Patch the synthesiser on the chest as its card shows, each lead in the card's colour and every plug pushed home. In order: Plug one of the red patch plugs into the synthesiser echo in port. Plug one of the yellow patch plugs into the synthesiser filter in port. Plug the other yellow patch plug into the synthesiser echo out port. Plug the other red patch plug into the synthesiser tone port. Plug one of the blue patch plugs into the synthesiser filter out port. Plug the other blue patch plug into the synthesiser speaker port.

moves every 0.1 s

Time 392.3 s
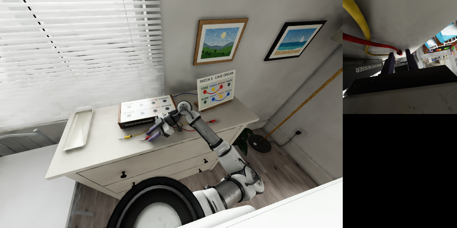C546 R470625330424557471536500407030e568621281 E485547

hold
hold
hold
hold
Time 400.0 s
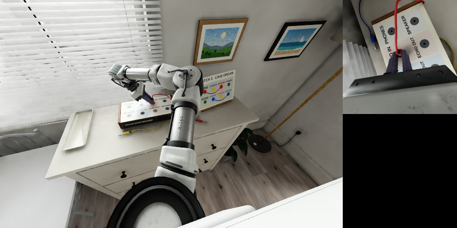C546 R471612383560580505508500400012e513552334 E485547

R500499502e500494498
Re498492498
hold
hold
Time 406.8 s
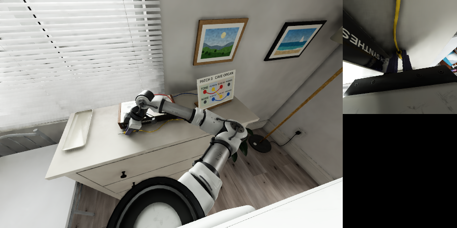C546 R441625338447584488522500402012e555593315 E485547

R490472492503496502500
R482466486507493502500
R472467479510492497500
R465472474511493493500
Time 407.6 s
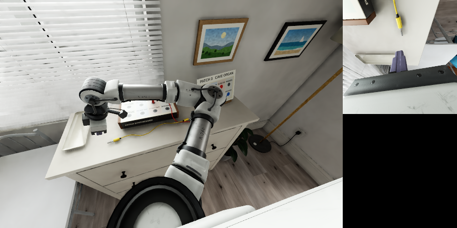C546 R420604323464593502540518410000e530563332 E485547

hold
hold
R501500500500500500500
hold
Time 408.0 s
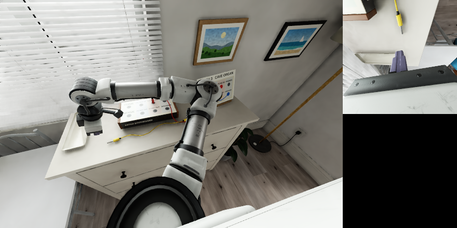C546 R419603322466594504540518410000e527561332 E485547

hold
R505504502499500501540
R509508504497501503540
R511509505494502507540
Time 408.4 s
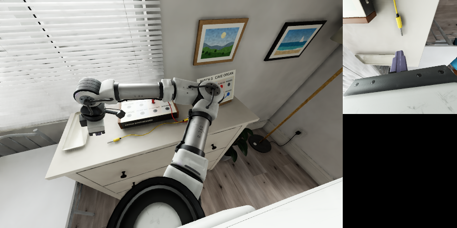C546 R420605323464593502539517410000e531564331 E485547

R511509504491503510540
R512513505489503512540
R513517506488503513532
R515518507488504514500
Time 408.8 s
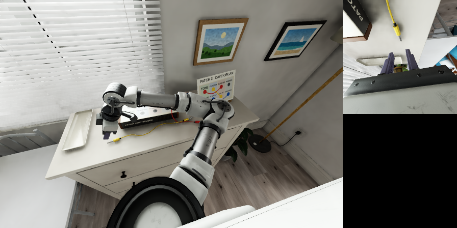C546 R426610325449586491533510406039e543580326 E485547

R515516506489504513500
R513509505491502512500
R509503504492500510500
R507504503495500506500
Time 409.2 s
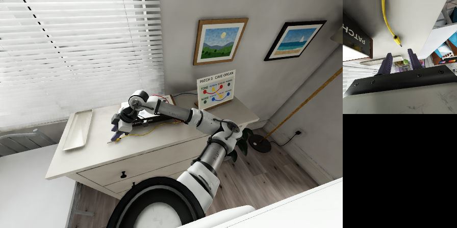C546 R431615327435573482529502404042e553597316 E485547

R505507502497500503500
hold
R500502500
R500501500500500500500
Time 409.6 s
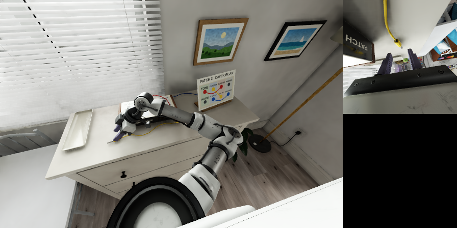C546 R432616328432571480529500404042e554601313 E485547

hold
R500500500
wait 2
R498503500500502500496
R497507500500504500500
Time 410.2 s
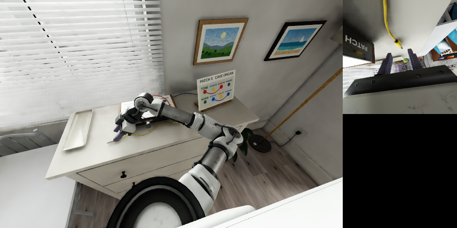C546 R432617328432571480528500404042e554601313 E485547

R496510500500508500500
R497512500500510500500
R498513500500509500500
R499513500500507500500
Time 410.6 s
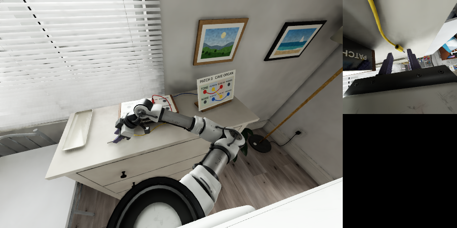C546 R431622328430571488517500401038e556602311 E485547

R499511500
R500509500
R500505500
hold
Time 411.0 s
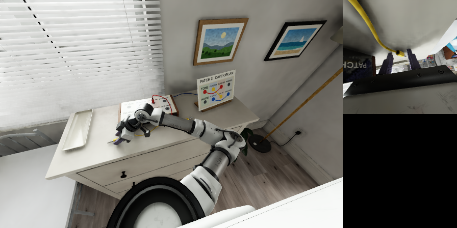C546 R430625328430570491513500401038e557604310 E485547

hold
R500502500500500499462
hold
hold
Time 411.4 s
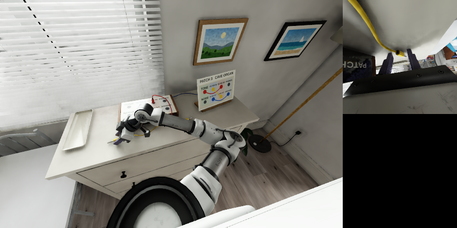C546 R430625328430571491513501401038e557604310 E485547

hold
hold
hold
hold
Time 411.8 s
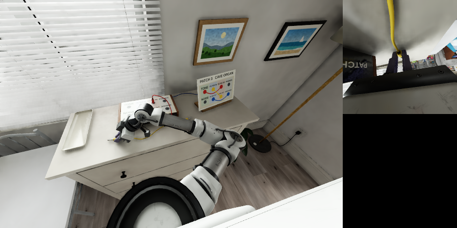C546 R431625328430571491513501401013e557604310 E485547

hold
hold
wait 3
R498494498
R496486496502499499500
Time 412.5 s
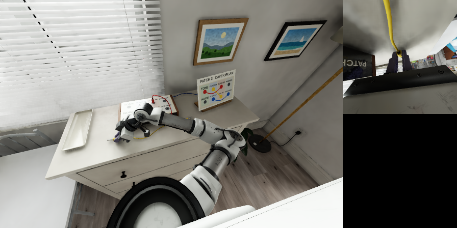C546 R430623328430571491513501401012e557603310 E485547

R489477492506498497500
R482471486509497493500
R475467481509497490500
R471467480509497488500
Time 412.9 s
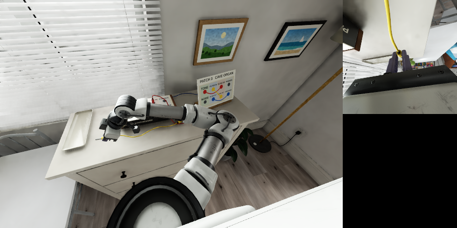C546 R422611321439579497518510402012e548588321 E485547

R470466482508498486500
R471465486507499485500
R474468495507499484500
R479472504507499483500
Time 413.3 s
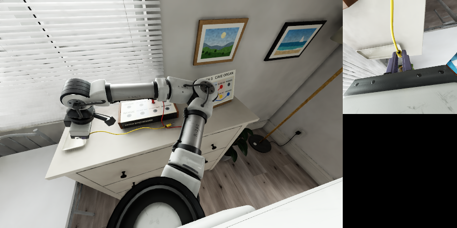C546 R410597317458591505523516404012e525562333 E485547

R486478515507500482500
R493483524506500482500
R500488532505500482500
R507491537505500482500
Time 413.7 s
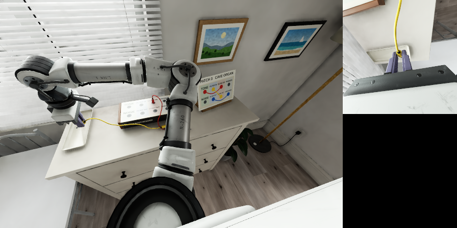C546 R408591328483598512527517405012e508547333 E485547

R513494542505500482500
R518497545505499482500
R523500547505499482500
R528502547505500482500
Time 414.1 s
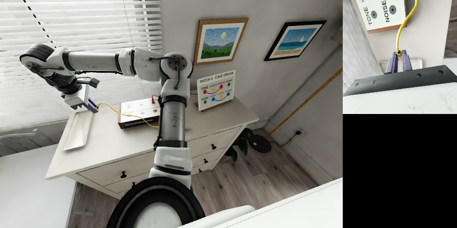C546 R416590346509598519533515407012e502541332 E485547

R532503547504500482500
R534504546504499482500
R536505545504499482500
R538506542504499482500
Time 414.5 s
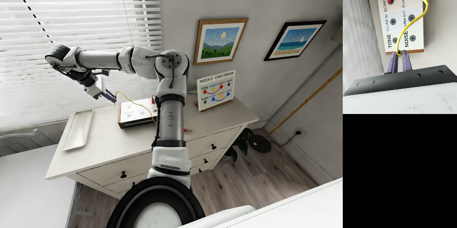C546 R431592365533591524537511408012e500539331 E485547

R539507539503499482500
R538508535503498482500
R536509528503498483500
R533510521502498484500
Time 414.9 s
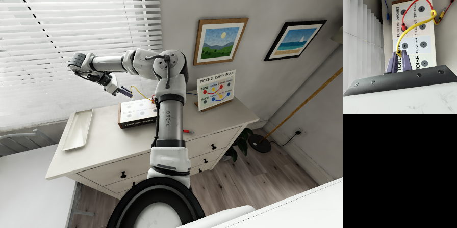C546 R447595379554579528540504409012e499539331 E485547

R528511510501499487500
R521512501501499491500
R513510495
R506506492500500498500
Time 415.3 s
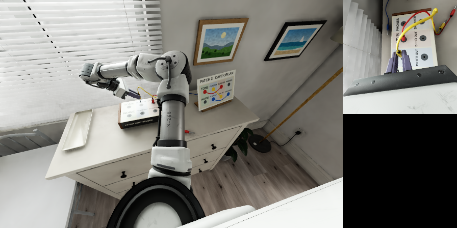C546 R455599379563572529542501409012e501540331 E485547

R501503494
hold
hold
R500500500
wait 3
R500501500
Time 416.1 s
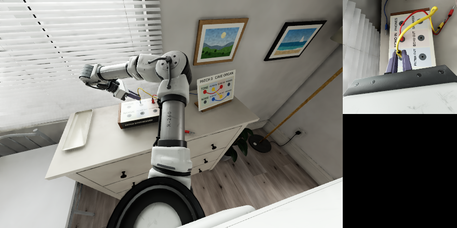C546 R454600378563572529542500409012e501540331 E485547

R501503500499500499500
R501504501
R500504501499499499500
R500505500
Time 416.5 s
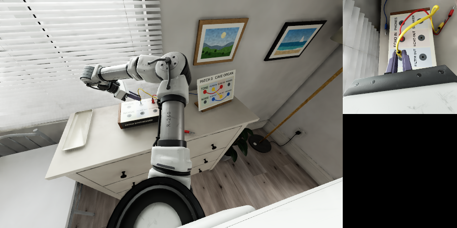C546 R455601378564572528542499409012e501541332 E485547

R500506500
R500506500
R500506500
R500506500
